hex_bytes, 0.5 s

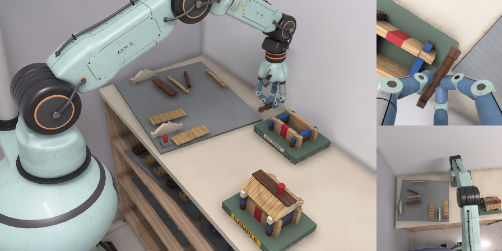R 265 725 1026, 4 100 -6, -55 8 83, 7, tips 0 -16 147, 6 7 144, -6 7 144. Base. Camera 828, 0 63 78, 100 0 0

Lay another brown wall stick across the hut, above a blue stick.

6FE69F8CA800800800FFF800800800800800800800800800800800800
